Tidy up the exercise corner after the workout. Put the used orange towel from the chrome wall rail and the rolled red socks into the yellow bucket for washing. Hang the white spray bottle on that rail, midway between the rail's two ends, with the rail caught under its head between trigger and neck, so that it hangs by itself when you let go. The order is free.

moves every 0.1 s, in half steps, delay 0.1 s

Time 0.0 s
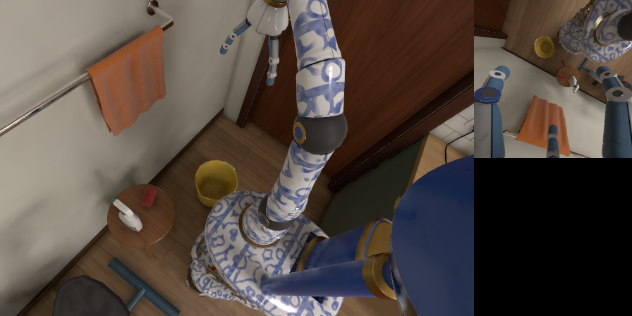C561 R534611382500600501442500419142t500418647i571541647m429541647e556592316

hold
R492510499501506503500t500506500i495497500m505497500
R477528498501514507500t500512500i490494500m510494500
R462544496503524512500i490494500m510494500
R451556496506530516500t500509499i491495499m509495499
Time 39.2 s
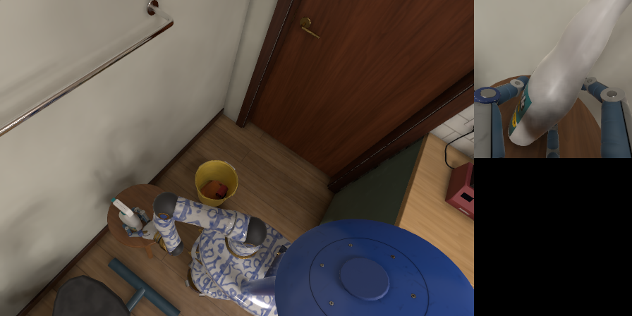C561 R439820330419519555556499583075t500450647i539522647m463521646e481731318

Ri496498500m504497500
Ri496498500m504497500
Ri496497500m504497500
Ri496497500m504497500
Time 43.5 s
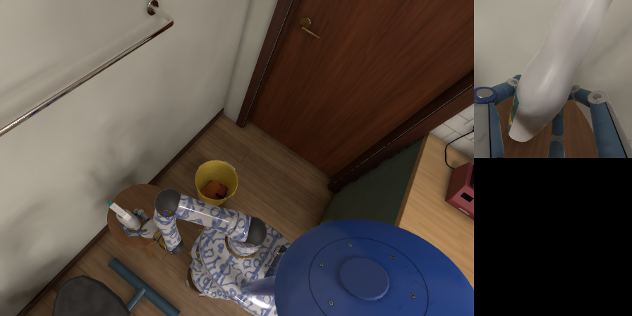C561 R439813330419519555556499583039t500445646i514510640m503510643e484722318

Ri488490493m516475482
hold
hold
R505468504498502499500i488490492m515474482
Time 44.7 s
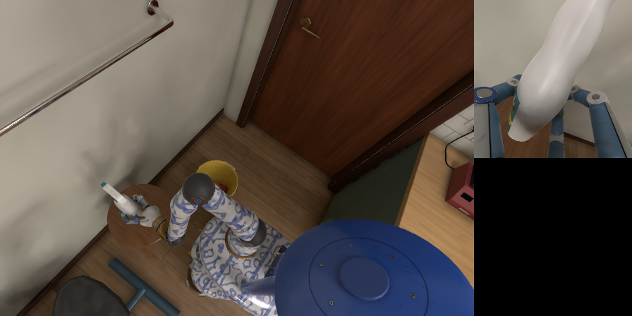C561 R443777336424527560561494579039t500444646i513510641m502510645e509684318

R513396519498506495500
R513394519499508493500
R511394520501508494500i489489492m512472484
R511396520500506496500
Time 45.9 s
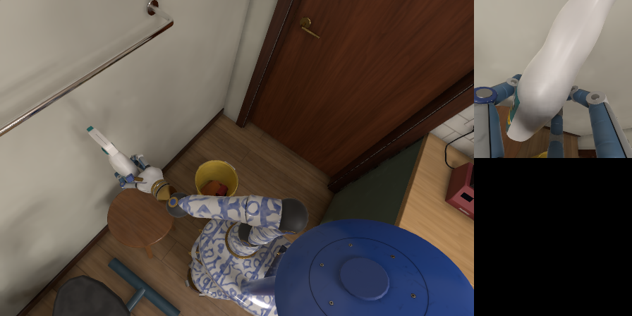C561 R450711349431533564566491575038t500443646i512509641m501509645e568663293

R504398521498488523500
R497398523497490521500
R488398521499492517500
R480404520500494511500
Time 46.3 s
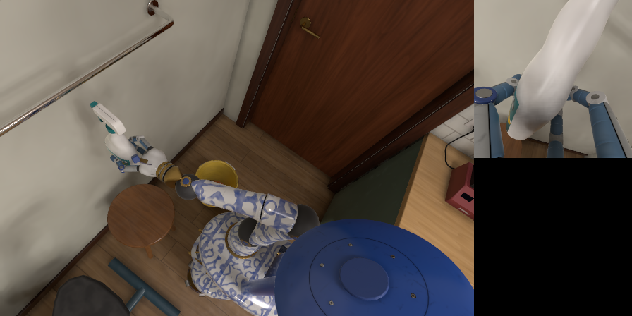C561 R450688354422523558560502580038t500443646i512509640m500509645e575664291

R478412521501498507500
R477428518
R484446512
R492468508i492488492m509472485
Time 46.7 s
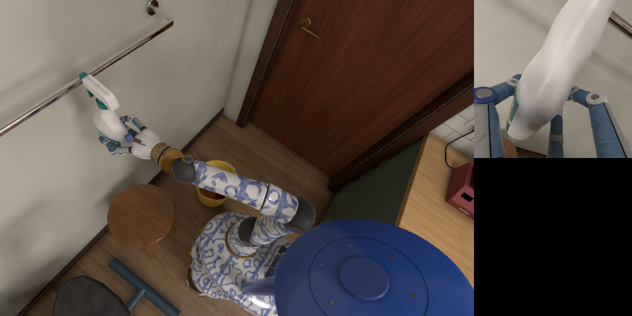C561 R445670358420519556558504581038t500443646i512509640m500509645e572663296

R499486502
hold
hold
R488498521500498500500
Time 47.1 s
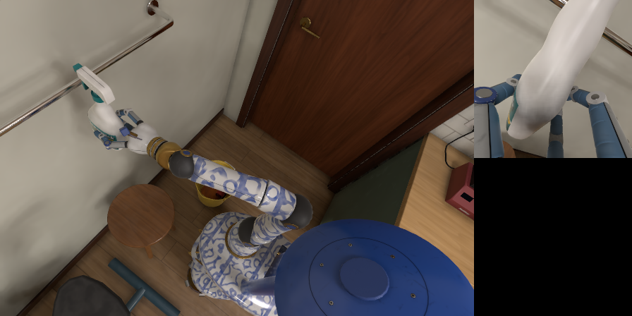C561 R444667359420518557558504581037t500443646i512509640m500509645e571663297

R476496540500496500500
R468498543
R469494530501498503500i493487492m509472486
R471494522
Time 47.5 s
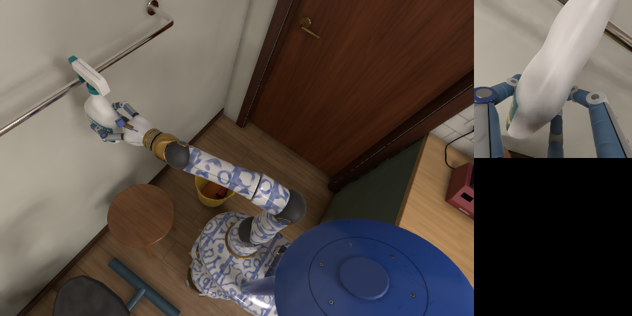C561 R439667366419519555557503582037t500443646i512509640m500508645e565663301

R477496518500500504500
R484502512
R489510510501500503500
R492514508502500505500
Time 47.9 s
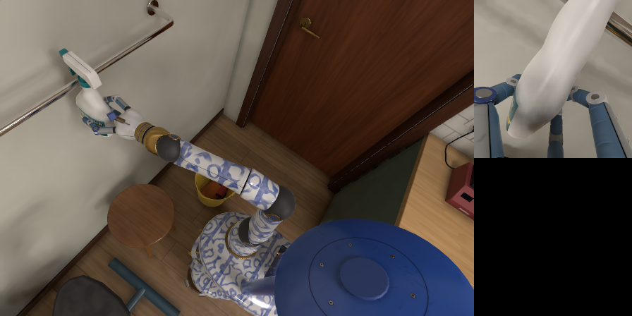C561 R433667370418517555556503582037t500443646i512509640m500508646e559663303

R494520504
R495524502500500504500
R494526504502500505500
R493526506i494486492m509473486
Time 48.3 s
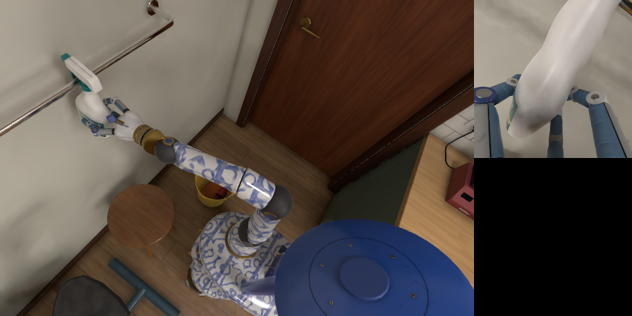C561 R431672371418514555556503583037t500443646i512509640m500508646e557663303

R493524506501500503500
R498514504501500503500
hold
R500500500m508474487
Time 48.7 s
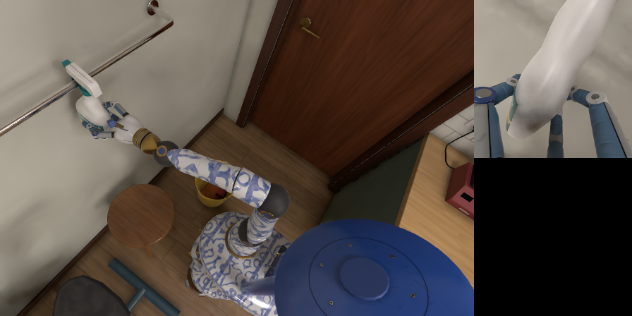C561 R430677373418511556556503583038t500443646i512508640m500508645e555663304

hold
R500502500t500525497i493492494m508481490
Rt500508500i498496498m503494498
Rt500499500i501500500m499500500
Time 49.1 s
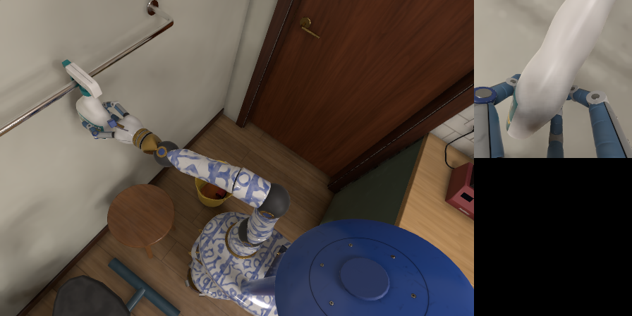C561 R430677373418511556556503583038t500443646i513508640m501508645e555663304

Rt500499500i501500500m498500500
Rt500499500i501501500m497500500
Rt500499500i502501500m497501500
Rt500496500i508504502m492502500
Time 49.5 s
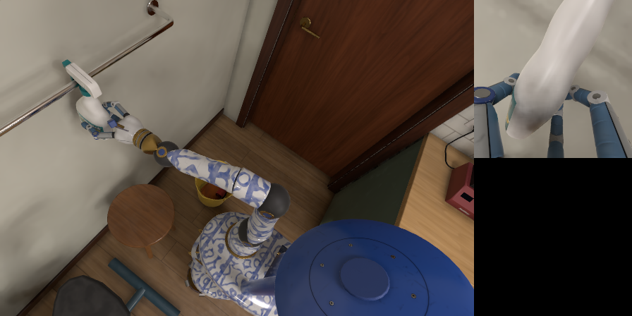C561 R430677373418511556556504583042t500440646i514509640m500509645e555663304

Rt500490500i522512504m479507500
Rt500487500i528515505m469510500
Rt500485500i529516504m467513501
Rt500490501i525514502m466516501
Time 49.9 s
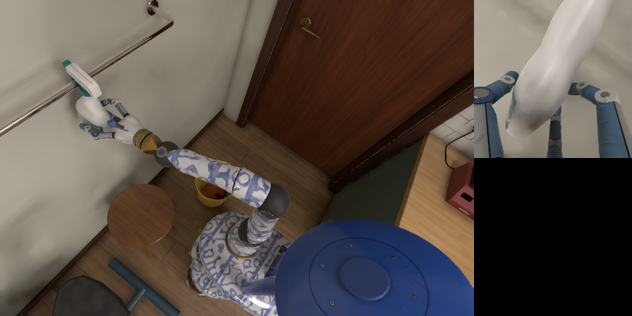C561 R430677373418511555556503583069t500430646i531519645m483514645e555663304

Ri521512501m467517501
Rt500496501
Rt500496499
Rt500497499
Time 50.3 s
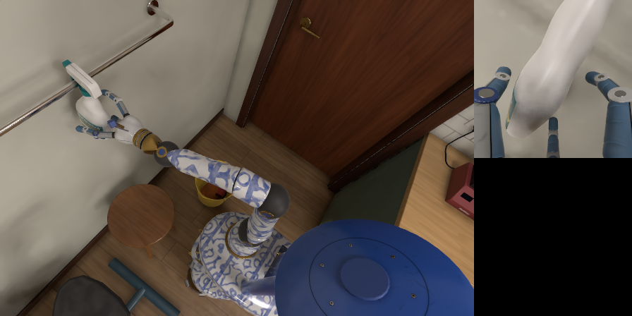C561 R430677373418511555556503583126t500419647i558534647m444533647e555663304

hold
Rt500501500
hold
Rt500503501
Rt500504501
Rt500505500
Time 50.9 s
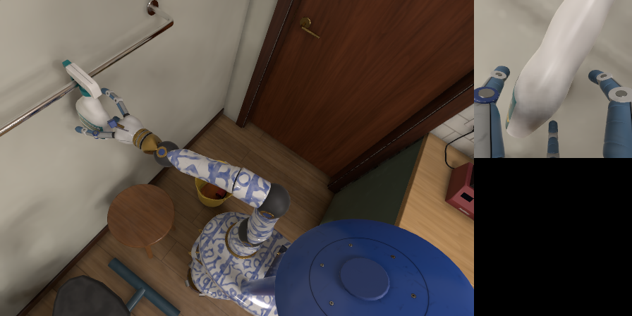C561 R430677373418511555556503583132t500418646i560535647m440535647e555663304

Rt500505500
Rt500504500
Rt500504500
Rt500504500
Rt500504500
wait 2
